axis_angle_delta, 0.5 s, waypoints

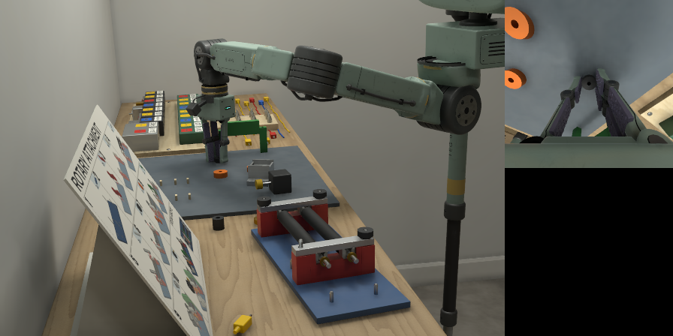R 687 -274 29, 0 1 -100, 49 -87 0, 23. Base. Camera 1058 1336 483, -26 -92 -29, -96 29 -5

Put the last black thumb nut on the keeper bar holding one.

position: -0.1 3.2 5.0; rotation: -0.01 -0.01 1.00 7.5; gripper: 1.7
